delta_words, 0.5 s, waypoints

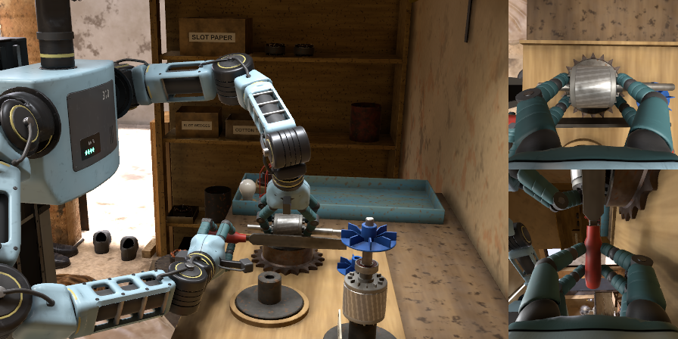R -63 459 1053, 23 2 97, -1 100 -2, 15, tips 19 -15 130, 19 16 130, -19 17 130, -19 -17 130. L 72 446 1092, 5 87 49, 99 1 -11, 63, tips 19 39 131, 19 -40 131, -19 -40 131, -19 39 131. Camera 1346, 0 29 96, 100 0 0

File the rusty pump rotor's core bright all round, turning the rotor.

R left 4 up 23 away 6 tipnear 21 tipleft 2 close 15t500531483i499454463m500453457r500549453 L up 11 away 6 tipnear 22 tipleft 3 close 17t500458484i500559470m500559470r500441469
